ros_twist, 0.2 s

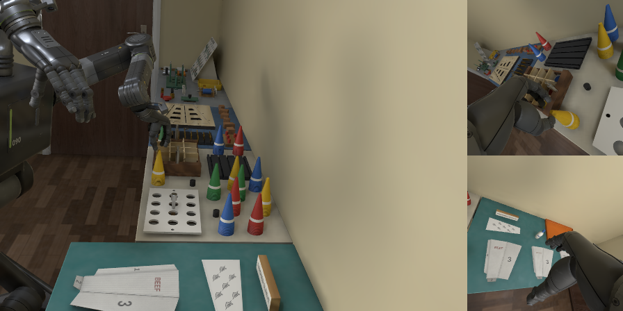R 401 -321 434, 0 0 -100, 99 -15 0, 96, tips 15 -12 123, 21 106 124, 4 106 125, -13 107 122, -28 104 102. L 390 279 145, 2 5 -100, -35 -94 -5, 27, tips 15 -26 124, 24 -67 126, 7 -68 126, -10 -40 66, -21 -39 59. Base. Camera 819 -1018 680, -12 92 -38, 98 17 10

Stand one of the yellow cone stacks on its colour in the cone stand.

right_twist: {linear: {x: 0.000, y: 0.000, z: 0.000}, angular: {x: 0.00, y: 0.00, z: 0.00}}
right_gripper: {position: 0.096}
right_thumb: {thumb_x: 0.000, thumb_y: 0.000, thumb_z: 0.000}
right_index: {index_x: 0.000, index_y: 0.000, index_z: 0.000}
right_middle: {middle_x: 0.000, middle_y: 0.000, middle_z: 0.000}
right_ring: {ring_x: 0.000, ring_y: 0.000, ring_z: 0.000}
right_little: {little_x: 0.000, little_y: 0.000, little_z: 0.000}
left_twist: {linear: {x: -0.004, y: 0.002, z: -0.108}, angular: {x: 0.00, y: 0.00, z: 0.00}}
left_gripper: {position: 0.026}
left_thumb: {thumb_x: 0.000, thumb_y: 0.000, thumb_z: 0.000}
left_index: {index_x: 0.000, index_y: 0.000, index_z: 0.000}
left_middle: {middle_x: 0.000, middle_y: 0.000, middle_z: 0.000}
left_ring: {ring_x: 0.000, ring_y: 0.000, ring_z: 0.000}
left_little: {little_x: 0.000, little_y: 0.000, little_z: 0.000}
cmd_vel: {linear: {x: 0.000, y: 0.000}, angular: {z: 0.00}}
